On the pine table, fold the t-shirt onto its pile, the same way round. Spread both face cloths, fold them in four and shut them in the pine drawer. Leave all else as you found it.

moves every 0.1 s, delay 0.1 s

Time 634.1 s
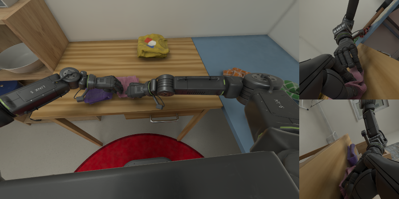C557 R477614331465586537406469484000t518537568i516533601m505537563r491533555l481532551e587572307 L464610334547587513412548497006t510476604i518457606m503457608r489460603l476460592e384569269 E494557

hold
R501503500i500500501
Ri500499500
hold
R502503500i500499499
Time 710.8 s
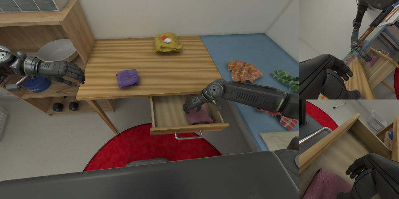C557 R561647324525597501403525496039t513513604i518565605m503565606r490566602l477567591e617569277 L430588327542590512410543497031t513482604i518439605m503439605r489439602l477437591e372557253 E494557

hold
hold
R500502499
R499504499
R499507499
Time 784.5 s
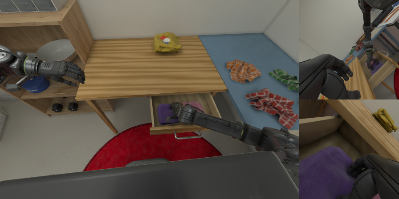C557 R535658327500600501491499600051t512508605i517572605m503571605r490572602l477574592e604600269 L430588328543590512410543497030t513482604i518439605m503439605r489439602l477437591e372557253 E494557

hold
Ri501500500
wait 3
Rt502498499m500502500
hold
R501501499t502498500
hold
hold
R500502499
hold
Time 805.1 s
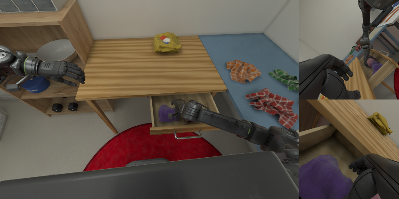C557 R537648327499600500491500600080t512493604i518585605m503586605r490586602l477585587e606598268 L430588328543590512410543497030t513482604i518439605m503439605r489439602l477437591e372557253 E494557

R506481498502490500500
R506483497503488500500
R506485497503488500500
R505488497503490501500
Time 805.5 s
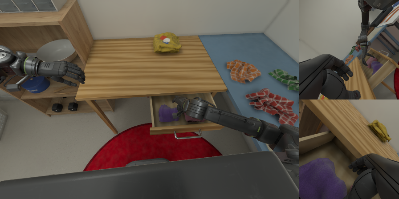C557 R538642327499600503481497598080t512493604i518585605m503586605r490586602l477585587e610593268 L430588328543590512410543497030t513482604i518439605m503439605r489439602l477437591e372557253 E494557

R504492498502492501500
R503496498
R502498499500497500500
hold
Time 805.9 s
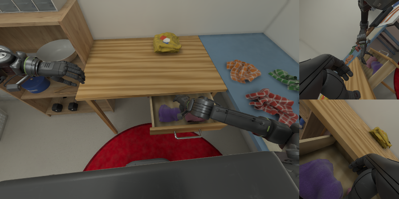C557 R539639326499600505473495596080t512493604i518585605m503586605r490586602l477585587e614589267 L430588328543590512410543497030t513482604i518439605m503439605r489439602l477437591e372557253 E494557

hold
hold
R501501499501498500500t500504500i500497500m500497500r500497500l500498501
R502501499501496501500t500510500i500491500m500492500r500492500l500494503
R502500499502493501500t500513500i500488500m500488500r500488500l500491504
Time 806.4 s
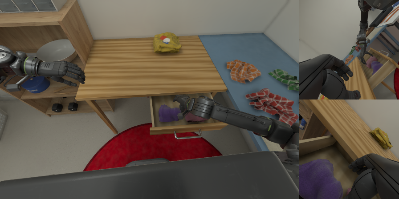C557 R539639326499600505472495596080t512493604i518585605m503586605r490586602l477585587e614588267 L430588328543590512410543497030t513482604i518439605m503439605r489439602l477437591e372557253 E494557

R503499498502490501500t500513500i500489500m500488500r500488500l500491503
R504498498503487501500t500506500i500490500m500488500r500489500l500490502
R505498498503485502500t500507500i500495500m500495500r500495500l500493501
R505498498504483502500t500504500i500496500m500495500r500496500l500495500
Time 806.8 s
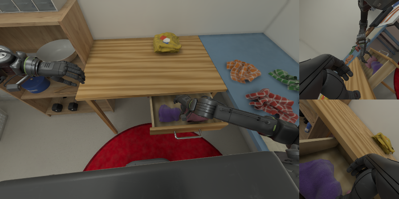C557 R540638326497600507462492592051t513508604i518571606m503572605r490571602l477574591e616585266 L430588328543590512410543497030t513482604i518439605m503439605r489439602l477437591e372557253 E494557

R505498498504482502500t500509500i500498500m500499500
R505498498503482502500t500501500m500498500
R505498498503482503500t501507499i500495499m500497499
R505498499503482503500t500498500i500499500m500499500
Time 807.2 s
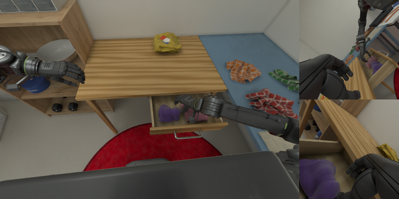C557 R541638326494599510445488582040t513514604i518567606m503568605r490568602l477569592e619579264 L430588328543590512410543497030t513482604i518439605m503439605r489439602l477437591e372557253 E494557

R505499499503482503500t500498500
R505499499503482503500i500502500
R505500500502482503500i500501500
R505500500502482503500
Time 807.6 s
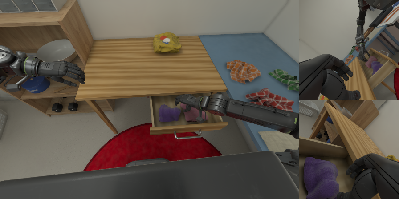C557 R543637325488599511429484569040t513513604i518566605m503567605r490568602l477569592e622573264 L430588328543590512410543497030t513482604i518439605m503439605r489439602l477437591e372557253 E494557

R505501500502482503500
R505501500502482503500
R505501501502482503500
R505500501502482503500
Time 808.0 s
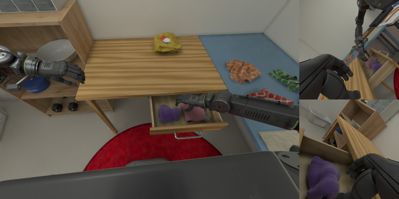C557 R544637325484598511419481555041t513513604i518566605m503567605r490568602l477569592e622569265 L430588328543590512410543497030t513482604i518439605m503439605r489439602l477437591e372557253 E494557

R504500501502482503500
R504500500502481503500
R503500500501481504500
R503500500501481504500
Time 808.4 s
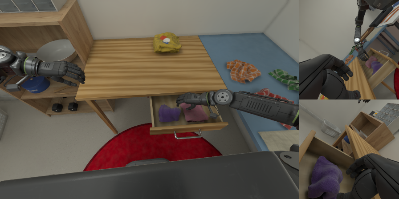C557 R545637326478597508409477534041t513513604i518566605m503567605r490568602l477569592e622569266 L430588328543590512410543497030t513482604i518439605m503439605r489439602l477437591e372557253 E494557

R504500501501482504500e495506509
R504501501501484504500
R503500501501486503500
R502501500500489502500
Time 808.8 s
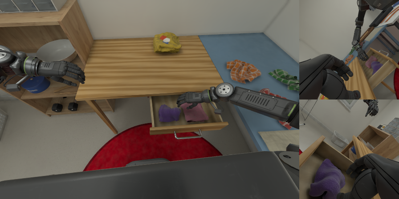C557 R546637326473596505405473517041t513513604i518566605m503567605r490568602l477569592e620572269 L430588328542590512410543497030t513482604i518439605m503439605r489439602l477437591e372557253 E494557

R502501500500491501500
hold
hold
hold
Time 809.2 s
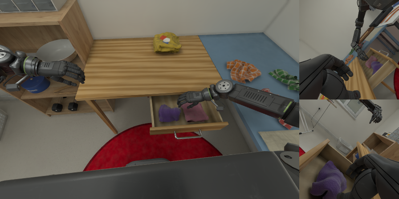C557 R547636326470596501405470504041t513513604i518566605m503567605r490568602l477569592e619573270 L430587328542590512410543497030t513482604i518439605m503439605r489439602l477437591e372557253 E494557

hold
R499501499500499501500t500497500i500503500m500502500r500502500l500502500
R497502498500498503500t500491500i500508500m500508500r500508500l500507500
R496504498500497505500t500486500i500513500m500513500r500513500l500512498
R494506497500495506500t500483500i500514500m500517500r500514500l499513496
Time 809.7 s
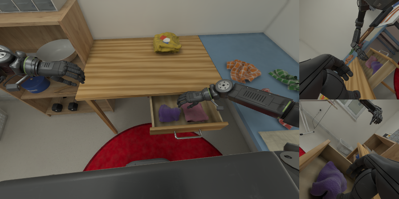C557 R547637326469595501405469503046t512510604i518569605m503569605r490570602l477572592e619574271 L430587328542590512410543497030t513482604i518439605m503439605r489439602l477437591e372557253 E494557

R493508497500494508500i500509500r500511500
R492509496500493509500i500507500r500507500
R491510495500493509500l500502499
R491511496500494508500
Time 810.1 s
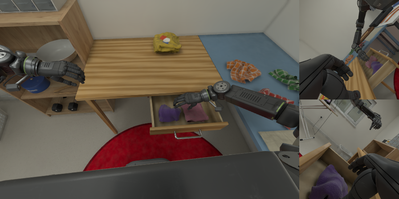C557 R544639325462592498408462497079t512493604i518584606m503585605r490585602l476584588e617578272 L430587328542590512410543497030t513482604i518439605m503439605r489439602l477437591e372557253 E494557

R492512496500495507500
R493512497499496506500
R495512497500497504500
R495512497
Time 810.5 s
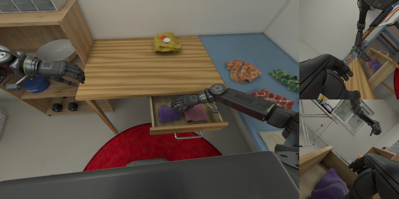C557 R541641324455589496411455492080t512493604i518586605m503586605r490586603l476585587e614583273 L430587328542590512410543497030t513482604i518439605m503439605r489439602l477437591e372557253 E494557

R496513498500499501500
R497513498
R498514498
R499515499
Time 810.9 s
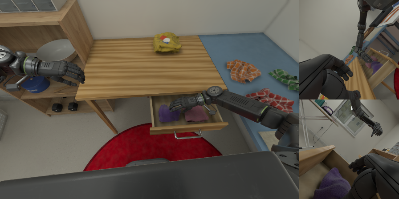C557 R539646324452588495413452490080t512493604i518586605m503586605r490586603l476585587e612586274 L430587327542590512410543497030t513482604i518439605m503439605r489439602l477437591e372557253 E494557

R498515499
R498515499
R498514499
R497514499
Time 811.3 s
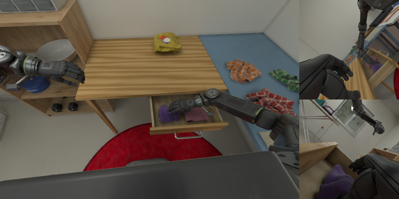C557 R539650324452588494413452490080t512493604i518586605m503586605r490586603l476585587e610589274 L430587327542590512410543497030t513482604i518439605m503439605r489439602l477437591e372557253 E494557

R497513499
R498511499
R498509499
R498506499
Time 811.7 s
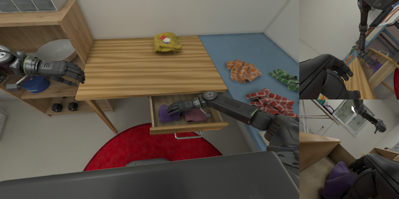C557 R538654324452588494413452490080t512493604i518586605m503586605r490586603l476585587e608591275 L430587327543590512410543497030t513482604i518439605m503439605r489439602l477437591e372557253 E494557

R499504499
hold
hold
hold
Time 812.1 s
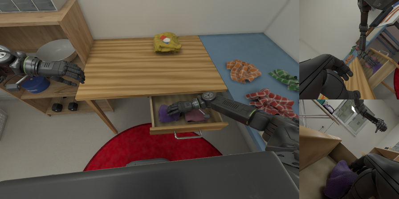C557 R538656323452588494413452490080t512493604i518586605m503586605r490586603l476585587e607592275 L430587327543590512410543497030t513482604i518439605m503439605r489439602l477437591e372557253 E494557

hold
R500501499
R499501499
R497501499
R496501500e499497504
R495501500
R494501500
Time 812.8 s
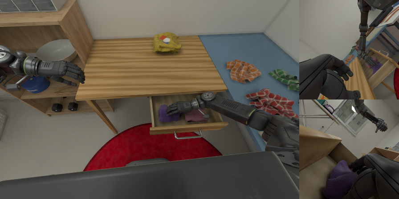C557 R537656323452588495413452490080t512493604i518586605m503586605r490586603l476585587e607592275 L430587327543590512410543497030t513482604i518439605m503439605r489439602l477437591e372557253 E494557

R494502500
R494501501
R494501502
R494501502
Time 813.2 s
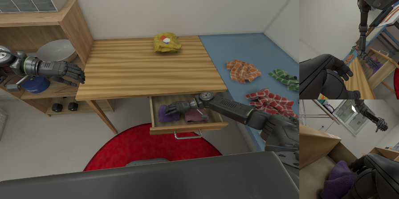C557 R535656324452588495413452490080t513492604i518586605m503586605r490586603l476585587e606592276 L430588328543590512410543497030t513482604i518439605m503439605r489439602l477437591e372557253 E494557

R495502503500501500500t500501500
R496502503
R496502504500502500500
R496501505500502500500
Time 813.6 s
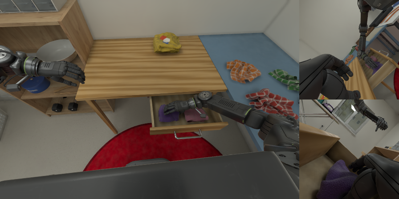C557 R533656325453588495413452491080t513492604i518586605m503586605r490586603l476585587e605593277 L430588328543590512410543497030t513482604i518439605m503439605r489439602l477437591e372557253 E494557

R497501505500503500500t499502501
R498501505
R499501505501502501500t498501500
R500501505501502501500
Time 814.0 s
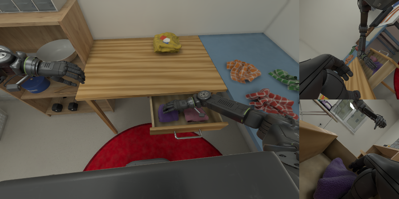C557 R532656327453588496412453493079t513494605i518586605m503586605r490586603l476585587e605593278 L430588328543590512410543497030t513482604i518439605m503439605r489439602l477437591e372557253 E494557

R500501505
R500501505500502500500
R500501506500502500500
R500501506500503500500t499499500
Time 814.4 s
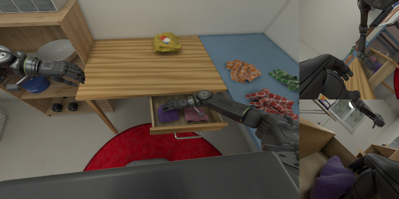C557 R532656329452588497412452494079t512494604i518586605m503586605r490586603l476585587e604594278 L430588328543590512410543497030t513482604i518439605m503439605r489439602l477437591e372557253 E494557

R500501506t499499499
R500501505500503500500
R499501506
R499501506500502500500
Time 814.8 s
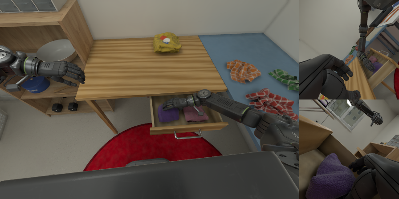C557 R532656331452588499412452498079t512494604i518586605m503586605r490586603l476585587e604594278 L430588328543590512410543497030t513482604i518439605m503439605r489439602l477437591e372557253 E494557

R499501506500502500500t500499500
R500501506500503500500t500501500
R500501506501503500500t501503501
R500501506501503500500t500504501
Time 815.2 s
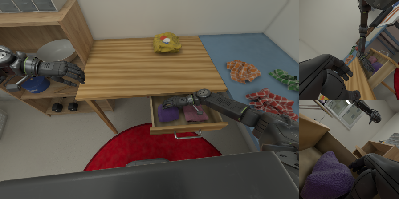C557 R532656333452588499412452500079t512494604i518586605m503586605r490586603l476585587e603594279 L430588327543590512410543497030t513482604i518439605m503439605r489439602l477437591e372557253 E494557

R499501505t500502501
R500501505500502500500t500499501
R500500504t500497500
R500501503
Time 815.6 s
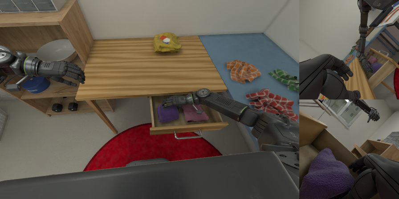C557 R531657335452588501412452502077t513496605i518586605m503586605r490586603l476585587e602595279 L430588327543590512410543497030t513482604i518439605m503439605r489439602l477437591e372557253 E494557

R500501502500501500500t499497499
hold
Rt499497499
hold
Rt498498499
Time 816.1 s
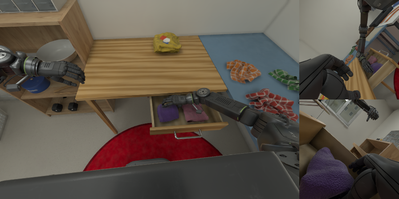C557 R531656336453588501412453503079t513494604i518586605m503586605r490586603l476585587e602595280 L430588328543590512410543497030t513482604i518439605m503439605r489439602l477437591e372557253 E494557

Rt498498499
R501501499
R503501499t498498499
R504501499
R506501499500499501500t499500499
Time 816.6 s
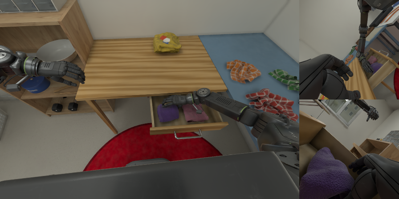C557 R532656336453588502412453503080t512493604i518586605m503586605r490586603l476585587e602595279 L430588328543590512410543497030t513482604i518439605m503439605r489439602l477437591e372557253 E494557

R508501499t500502500
R510501499500499501500t501503501
R510500499500499501500t501501501
R509500498t501499501
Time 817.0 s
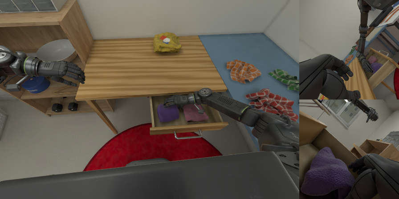C557 R534656336452588501412452502079t512494604i518586605m503586605r490586603l476585587e603595279 L430588327543590512410543497030t513482604i518439605m503439605r489439602l477437591e372557253 E494557

R507499498501498501500
R506497497
R505495498500498500500e505492502
R505492497
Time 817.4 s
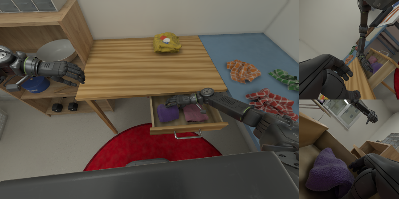C557 R537656335451587501413451501080t513493604i518586605m503586605r490586603l476585587e603594278 L430588327543590512410543497030t513482604i518439605m503439605r489439602l477437591e372557253 E494557

R505490497
R504490496500499500500
R503490496500498500500
R503490496
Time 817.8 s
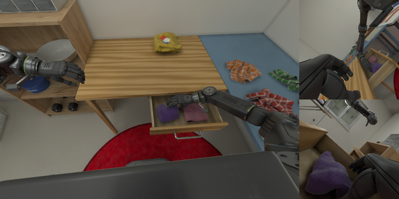C557 R538653334452587500413452500080t513493604i518586605m503586605r490586602l476585587e606591278 L430588327543590512410543497030t513482604i518439605m503439605r489439602l477437591e372557253 E494557

R503491496500498500500
R503492495500498499500
R503492495
R503492495500499498500
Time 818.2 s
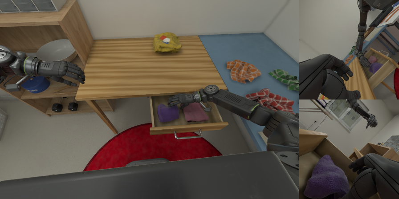C557 R539649333452588499412452498080t513493604i518586605m503586605r490586603l476585587e607589277 L430588327543590512410543497030t513482604i518439605m503439605r489439602l477437591e372557253 E494557

R502492494500499498500
R502492494501498497500
R502492494501498497500
R502492493501498496500
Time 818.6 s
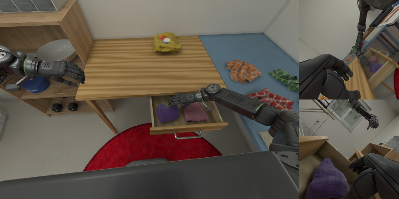C557 R539647331454589499411454497080t513493604i518586605m503586605r490586603l476585587e610587277 L430588327543590512410543497030t513482604i518439605m503439605r489439602l477437591e372557253 E494557

R502493493500499496500
R502494493500499496500
R501495494500499497500
R501497496500499498500
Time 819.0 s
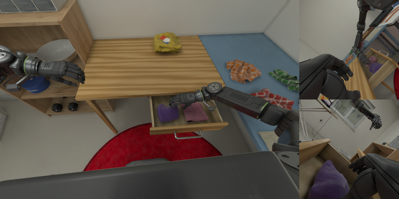C557 R540644329459591498409459495080t513493604i518586605m503586605r490586603l476585587e612584276 L430588327543590512410543497030t513482604i518439605m503439605r489439602l477437591e372557253 E494557

R500498497500499498500
hold
hold
hold
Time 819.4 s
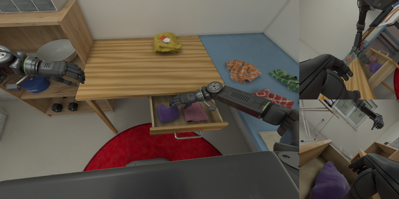C557 R540643328461592498408461494080t513493604i518586605m503586605r490586603l476585587e613583276 L430588327543590512410543497030t513482604i518439605m503439605r489439602l477437591e372557253 E494557

R501500500500500501500t500502500i500499500m500497500r500498500l500498501
R502501500500500503500t500508500i500493500m500492500r500493500l500493503
R503501500500500504500t500512500i500490500m500488500r500489500l500491504
R504502501500500505500t500511500i500489500m500488500r500489500l500492503
R505502501499500506500t500510500i500490500m500488500r500489500l500491502
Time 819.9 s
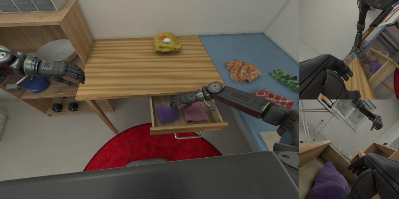C557 R541643329459591498409459494066t513501605i518579606m503579605r490580603l477579590e613583275 L430588327543590512410543497030t513482604i518439605m503439605r489439602l477437591e372557253 E494557

R505503502499500506500t500505500i500491500m500495500r500494500
R505503502499500507500t500505500i500497500m500495500r500496500l500495500
R505504502499500506500t500503500i500497500r500496500
R504505502499500506500t500507499i500498499
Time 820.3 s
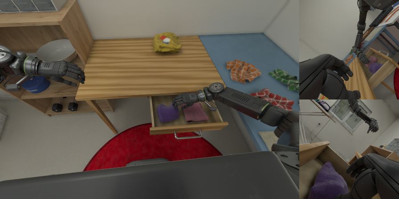C557 R542643329454588497412453494047t513509605i518569606m503569605r490570603l477571592e612585275 L430588327543590512410543497030t513482604i518439605m503439605r489439602l477437591e372557253 E494557

R504506502500500505500t500500499i500498500r500498500
R503506502500500505500t500506499i500496499m500498499
R503507502500500504500t500498500i500500501m500500499
R502509502500500503500i500501500m500501500
